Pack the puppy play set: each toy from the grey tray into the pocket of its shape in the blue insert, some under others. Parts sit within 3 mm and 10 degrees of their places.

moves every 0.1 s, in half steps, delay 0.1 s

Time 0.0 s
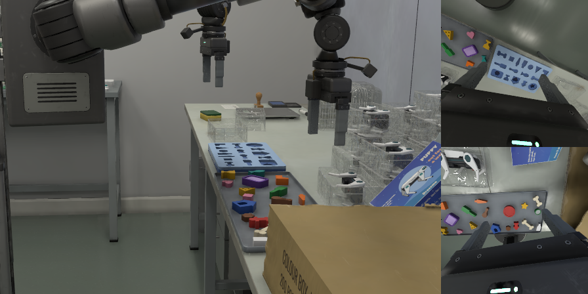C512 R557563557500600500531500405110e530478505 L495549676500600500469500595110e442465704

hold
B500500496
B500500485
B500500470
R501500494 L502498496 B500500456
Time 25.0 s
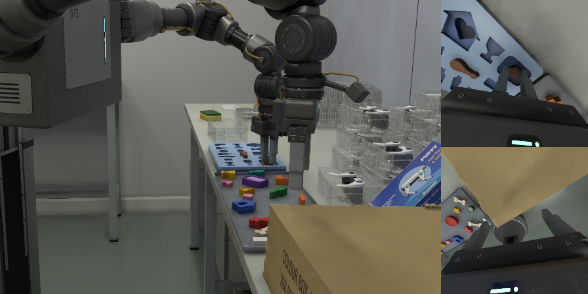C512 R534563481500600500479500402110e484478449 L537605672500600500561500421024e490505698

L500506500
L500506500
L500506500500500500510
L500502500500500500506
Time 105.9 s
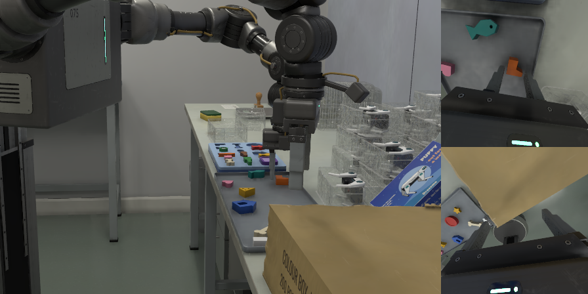C512 R534563481500600500479500402110e484477449 L543607633499600500600501497042e511509676

L500502500500500500460
L500500500500500500460
hold
L500498500
L500492500
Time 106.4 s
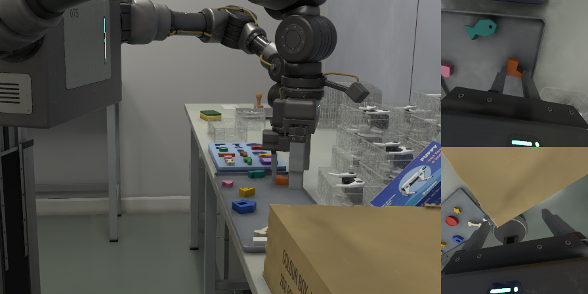C512 R534563481500600500479500402110e484477449 L543607634499600500600501497032e511509676

L500484500
Re500500500 L498472501e498478504
L496464505500502500500
L490462518500508500500
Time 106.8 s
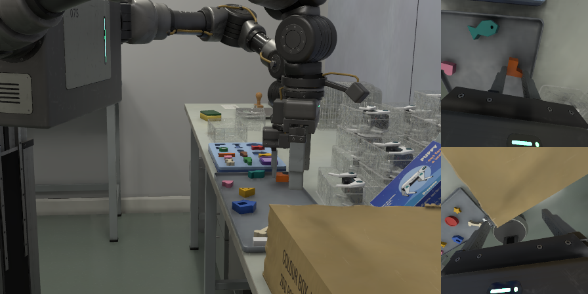C512 R534563481500600500479500402110e484477449 L543603634500600500600500496032e510505677

L483466537500516500500
L470474564500528500500
L457486589500538500500
L449494610500546500500
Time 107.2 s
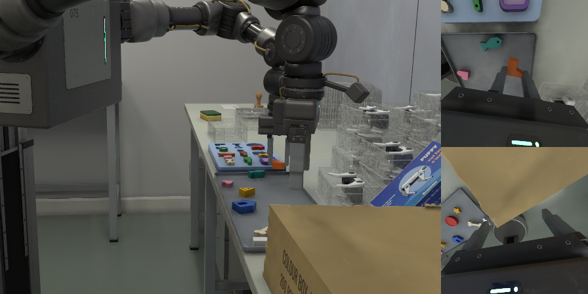C512 R534563481500600500479500402110e484477449 L538597643500600500598500482032e502503688

L443498623500552500500
L440500630500556500500
L437500632501556502500
L437500632500556500500
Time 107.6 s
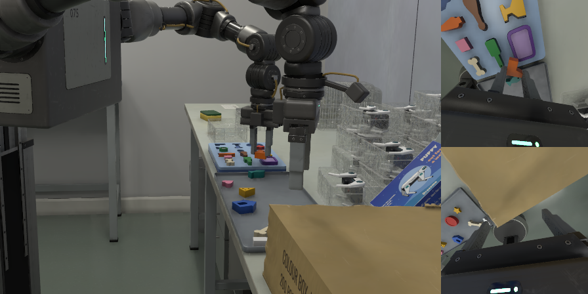C512 R534563481500600500479500402110e484477449 L527596668500600500585500448032e481504704

L439500631500558500500
L437500632502558499500
L439500631502558499500
L440500630502556499500
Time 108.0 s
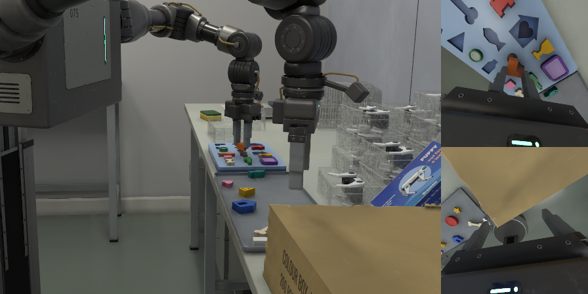C512 R534563481500600500479500402110e484477449 L516596692500600499562500422032e463507712

L443500626501556502500
L446502612501550502500
L456506594502542499500
L468510570502532499500e474488504
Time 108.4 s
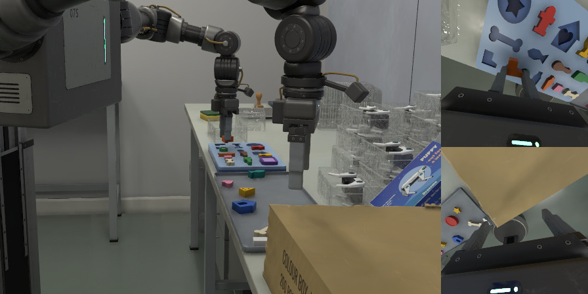C512 R534563481500600500479500402110e484477449 L503597719499600499525499403032e445509716

L481512545502520499500
L491514523501510502500
L498512508500504500500
L498510501
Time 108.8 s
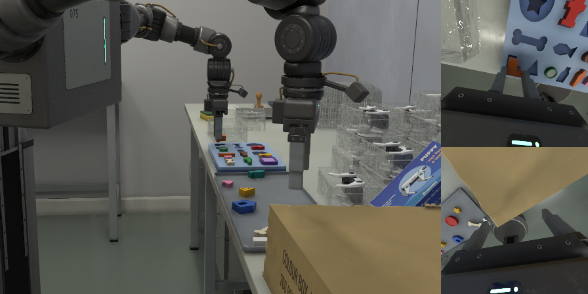C512 R534563481500600500479500402110e484477449 L499599728499600500513500401032e445507716

L500506500
L500502500
hold
hold
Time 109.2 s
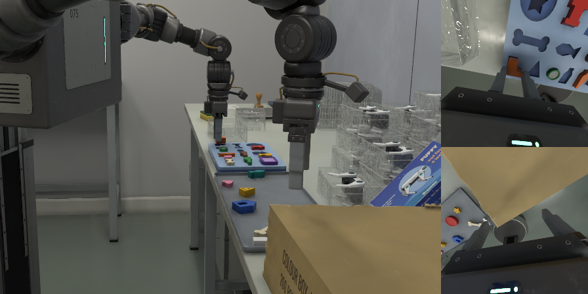C512 R534563481500600500479500402110e484477449 L499600728500600500513500401032e445507716

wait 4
L500500500
L500504500500502500500
L497506499
L497508499
L500508500
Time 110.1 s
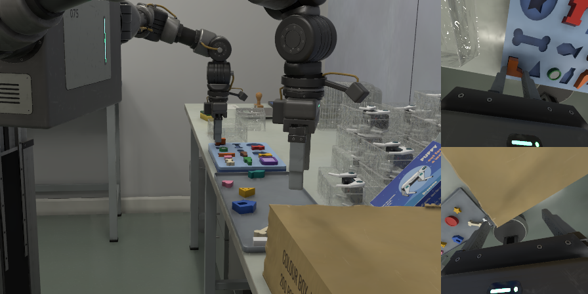C512 R534563481500600500479500402110e484477449 L499602728499600500512500401032e445507716

L500506500
L500506500
L500506500
L500506500500500500510
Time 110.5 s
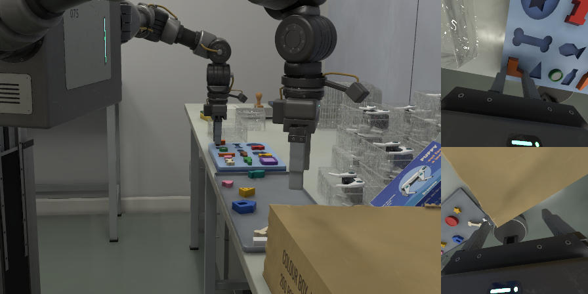C512 R534563481500600500479500402110e484477449 L499603728499600500512500401032e446507716

L500504500500500500505
hold
hold
L499498498
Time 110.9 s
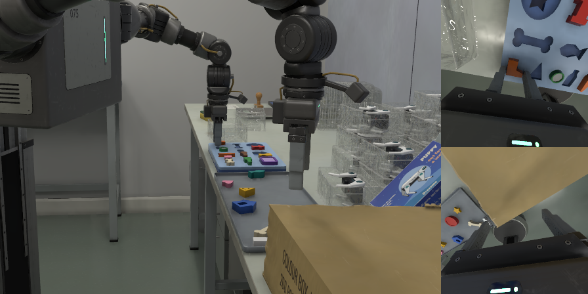C512 R534563481500600500479500402110e484477449 L499603728499600500512500401037e446507716

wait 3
L500490500
L500480500
L501472494
L500472486502502499500
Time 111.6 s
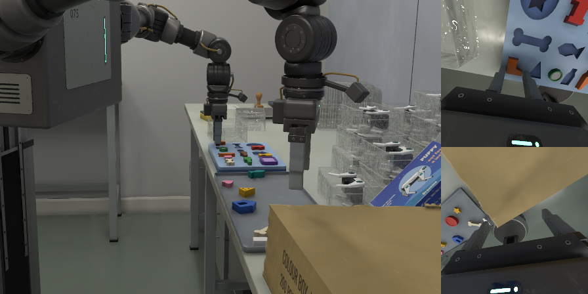C512 R534563481500600500479500402110e484477449 L499601728499600500512500401037e445507716

L504480462500504500500
L505490433500504500500
L509496402500506500500
L510498378500508500500
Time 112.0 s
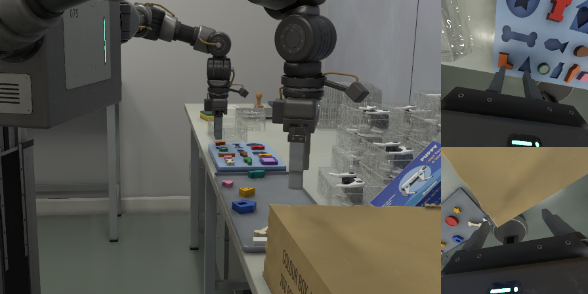C512 R534563481500600500479500402110e484477449 L499598718500600500509500400037e444507716

L512500365498510501500
L511500360498510501500
L513500359498510501500
L513500359498510501500
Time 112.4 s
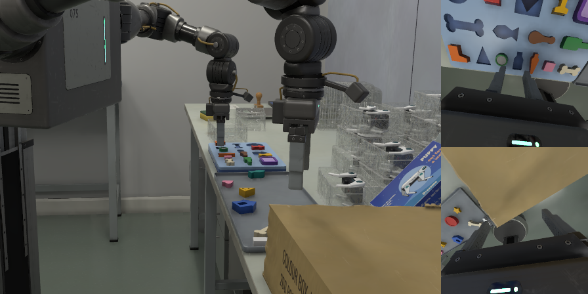C512 R534563481500600500479500402110e484477449 L502597691500600500503500400037e454507715

L512500358498510501500
Re499500498 L511500360500508500500e612502460
L512500358500510500500e627498446
L514498361500510500500
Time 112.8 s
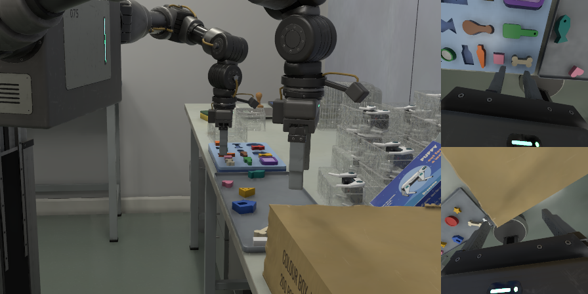C512 R534563481500600500479500402110e484477449 L504598662500600501496501400037e476508707

L509500362498510501500e632496417
L510500370498508501500e626488404
L509502395498506501500e601480410
L506506423498504501500e573486428
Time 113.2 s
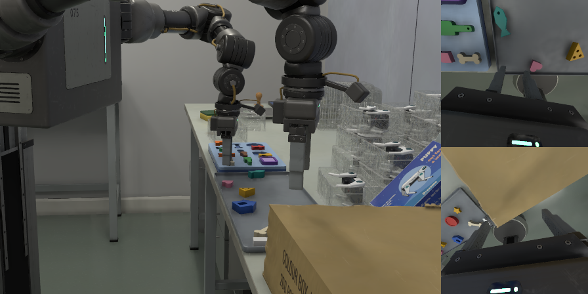C512 R534563481500600500479500402110e484477449 L507598635500600500489500401037e502506688

L503508456e542494457
L500510481500502500500
L500508496
L500508500
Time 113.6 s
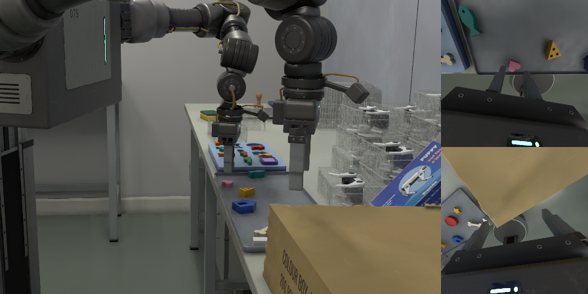C512 R534563481500600500479500402110e484477449 L507599627500600500488500401037e507505681

hold
hold
hold
hold
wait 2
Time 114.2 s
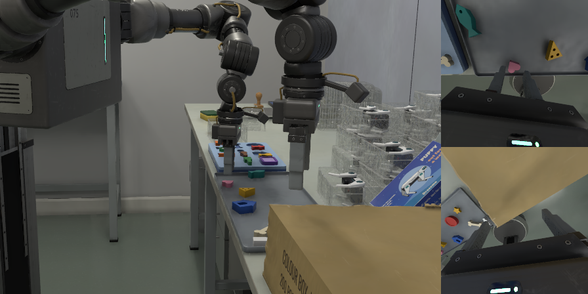C512 R534563481500600500479500402110e484477449 L508600627499600500488500401037e507506682

hold
L500508500
L500518500
L500526500
L499526498
L499522498
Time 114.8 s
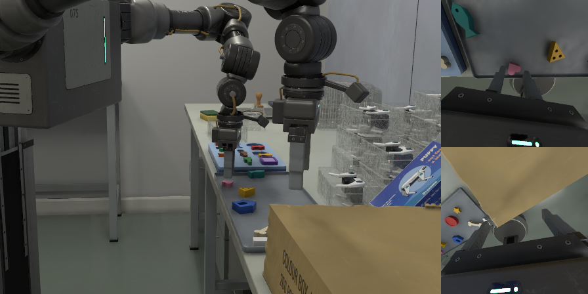C512 R534563481500600500479500402110e484477449 L508604627499600500488500401037e508509681

L500518500
L500512500
L498506501500500500463
hold
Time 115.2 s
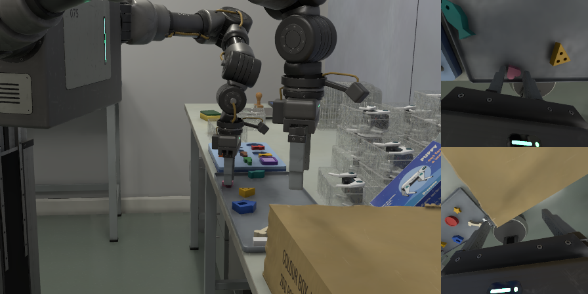C512 R534563481500600500479500402110e484477449 L508607627499600500488500401037e508511681

hold
hold
L499498498
L499492498
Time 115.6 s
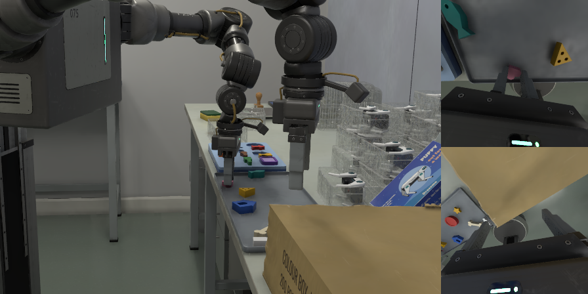C512 R534563481500600500479500402110e484477449 L507607627499600500488500401027e508511681

L500486500
L501474502
L500464504500498500500
L504460510500488500500
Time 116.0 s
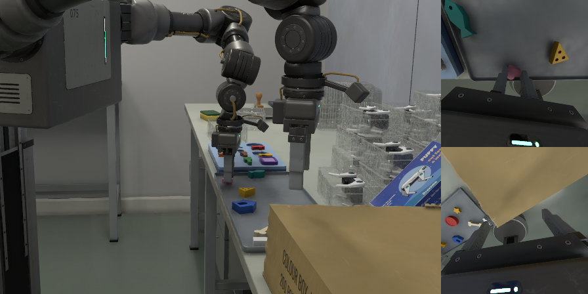C512 R534563481500600500479500402110e484477449 L508603627500600500488500401027e507508682

L506466520500478500500
L514476536500462500500
L519486552500446500500
L523494566500432500500e448490549
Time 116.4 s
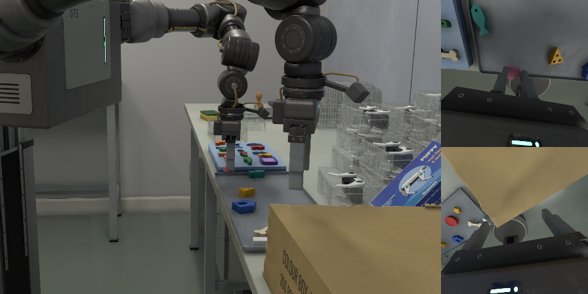C512 R534563481500600500479500402110e484478449 L510597632500600500508500400027e501504689

L525498577500424500500
L527500580500418500500
L527500580502416499500
L527500580502416499500
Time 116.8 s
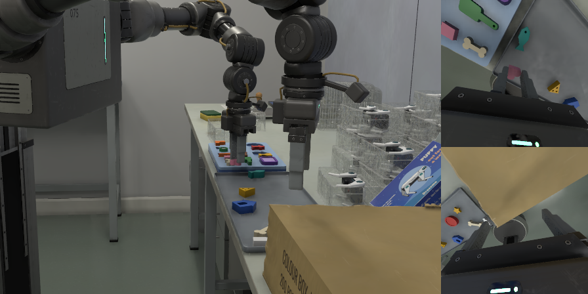C512 R534563481500600500479500402110e484477449 L515597648499600499559500419027e489504699

L528500582502416499500
L526500583500416500500
L525500581500418500500
L526500583503416501500
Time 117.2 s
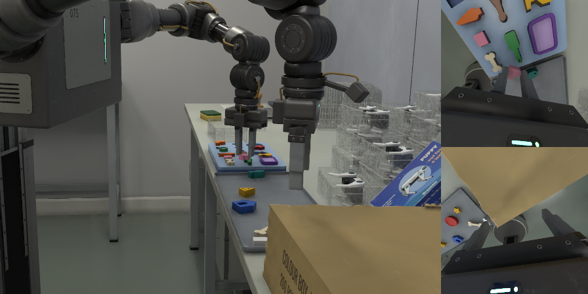C512 R534563481500600500479500402110e484477449 L520597665500600499594500466027e480505705

L528500582503416501500
L530498581502414499500e483496511
L528500582500416500500e486496509
L527500580502418499500e493498504
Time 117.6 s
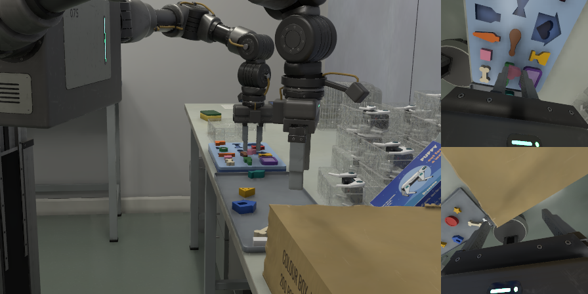C512 R534563481500600500479500402110e484477449 L526597681499600500597501526027e476505707

L525500577502422499500e498504504
L524502568502430499500e502500499
L519508556500440500500
L513516539500458500500
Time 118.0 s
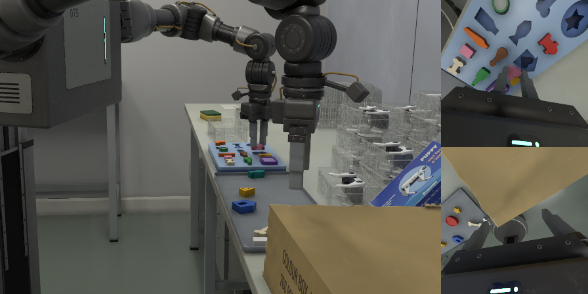C512 R534563481500600500479500402110e484477449 L531597696500600500570500571027e476505706

L509520525502474499500
L503522512502488499500
L502518503
L500514500
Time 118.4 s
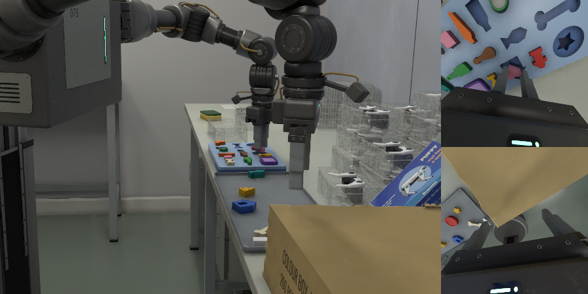C512 R534563481500600500479500402110e484477449 L532602701500600500557500582027e478507706

L500508500500500500500
hold
hold
hold
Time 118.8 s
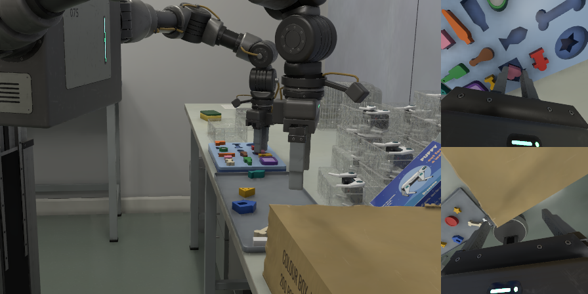C512 R534563481500600500479500402110e484477449 L532603701500600500557500582027e478507706

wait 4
L500500500
L500504500
L499506498
L499506498
L500504500500500500510
L500502500500500500506
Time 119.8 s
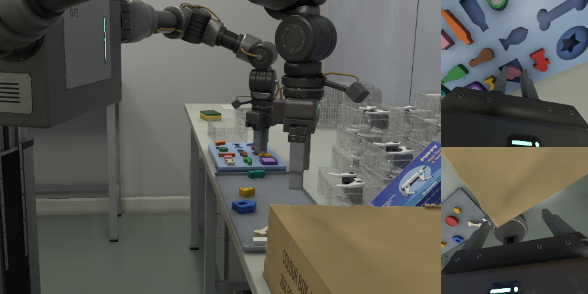C512 R534563481500600500479500402110e484477449 L532604701500600500557500582027e478507705

hold
hold
hold
hold
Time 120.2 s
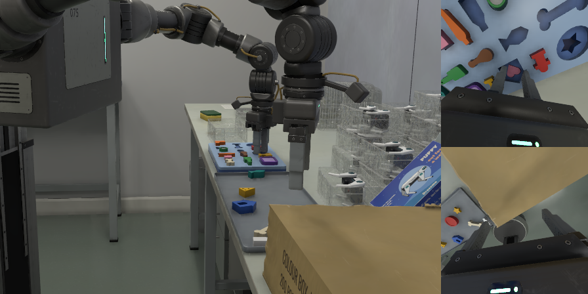C512 R534563481500600500479500402110e484477449 L532604701500600500557500582033e479508705

L500498500
L500494500
L501492497
L498494494
L498496494
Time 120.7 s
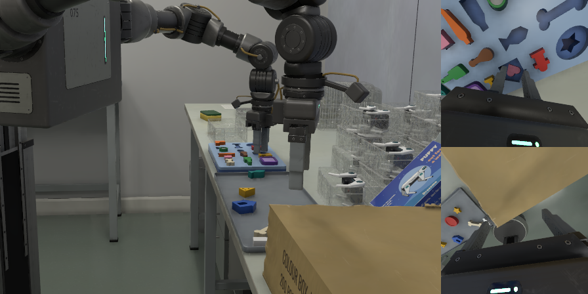C512 R534563481500600500479500402110e484477449 L533604701500600500557500582033e478507705

hold
hold
L500500500500500500467
hold
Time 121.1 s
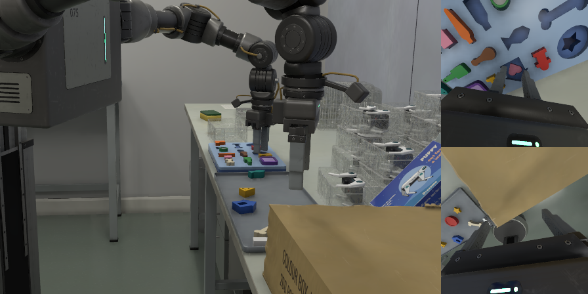C512 R534563481500600500479500402110e484477449 L532603700500600500557500582033e478507706

hold
hold
hold
hold
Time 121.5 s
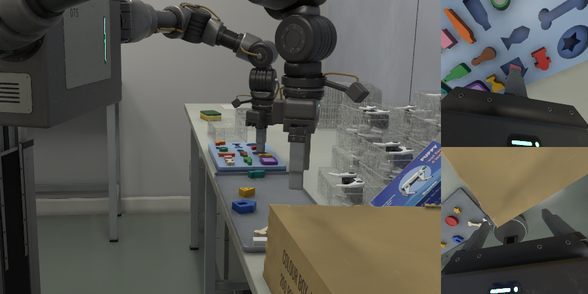C512 R534563481500600500479500402110e484477449 L532603700500600500557500582000e478507705

hold
L499504498
L499508498
L500508500
L500506500
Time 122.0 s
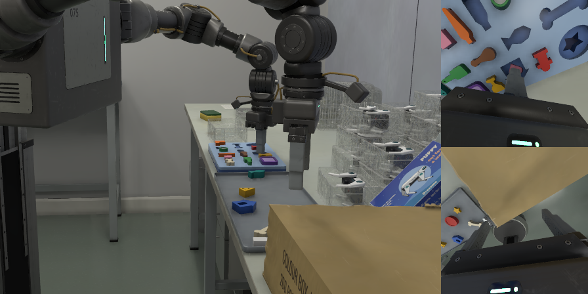C512 R534563481500600500479500402110e484477449 L532604700500600500557500582000e479508705

L500504500
L500506500
L500506500
L500506500
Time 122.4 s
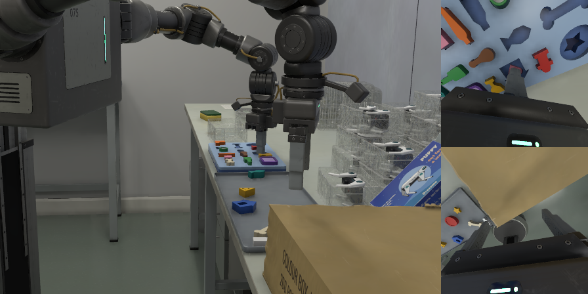C512 R534563481500600500479500402110e484477449 L532606700500600500557500582000e479508705

L500504500
L499504498
hold
hold
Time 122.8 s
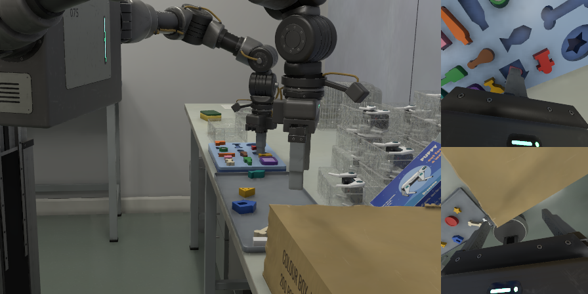C512 R534563481500600500479500402110e484477449 L532606700500600500557500582000e479508705

L500500500
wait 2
L500486500
L500470500
L500456493
L501456483500500500540
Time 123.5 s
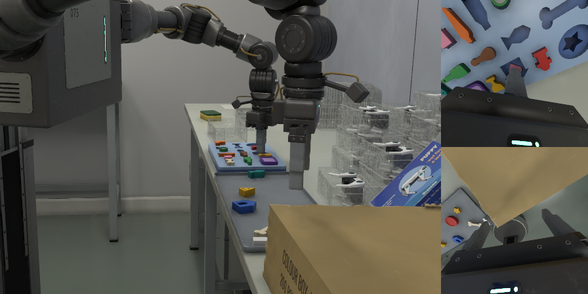C512 R534563481500600500479500402110e484477449 L532601699500600500557500582000e478507706

L503470453500502500500
L509488421500506500500
Re500502500 L512498388500508500500e543492475
L515500367500508500500
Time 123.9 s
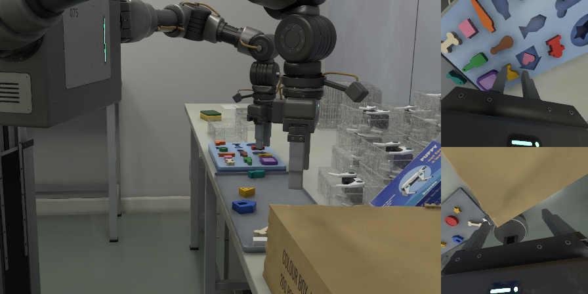C512 R534563481500600500479500402110e484478449 L534598685500600500560500580040e482505704

L515498356498510501500
L515500351498510501500
L516500353498510501500
L516500353500510500500e584496423
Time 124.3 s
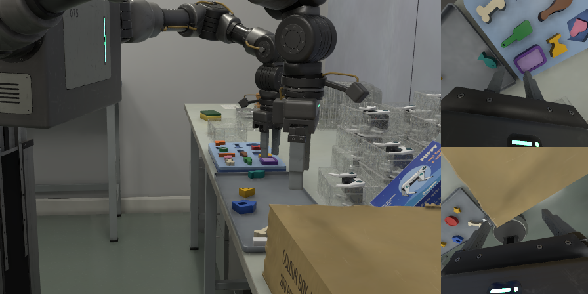C512 R534563481500600500479500402110e484478449 L537598655500600500565500576040e496505693

L516500353500510500500e586494412
L516498350500510500500
L516500353498510501500
L516500353498512501500
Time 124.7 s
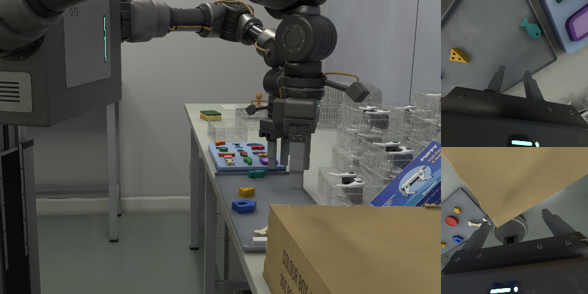C512 R534563481500600500479500402110e484477449 L541598625500600500570500571040e513505673

L515500356498510501500e563488379
L515498351500510500500e558480364
L516498353500510500500e548488366
L516498353499510498500e534500367
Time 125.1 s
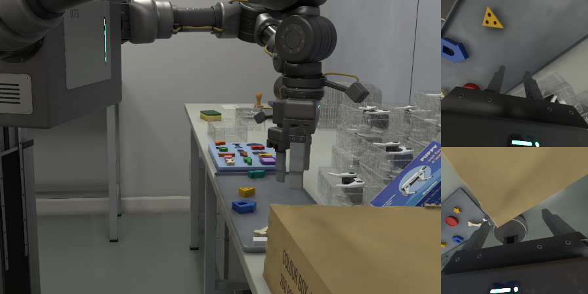C512 R534563481500600500479500402110e484478449 L544598595499600500575500566040e525503647

L517500354499510498500e525504364
L516498353499510498500
L515500356500510500500
L514502361500510500500
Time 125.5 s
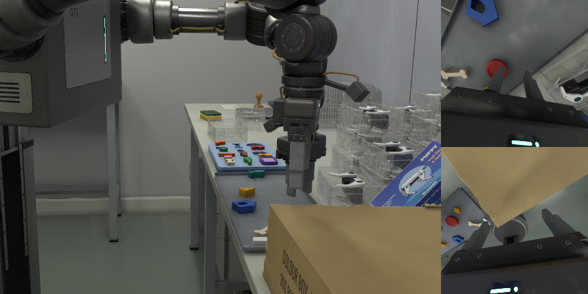C512 R534563481500600500479500402110e484478449 L547598566499600500579500561040e528505618

L513502383500508500500
L510504411499506498500
L506508446499504498500
L504510476
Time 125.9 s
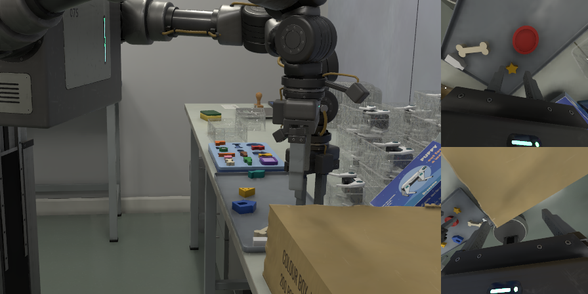C512 R534563481500600500479500402110e484478449 L549599546499600501582500557040e525507597

L501510494
L500508500
hold
hold
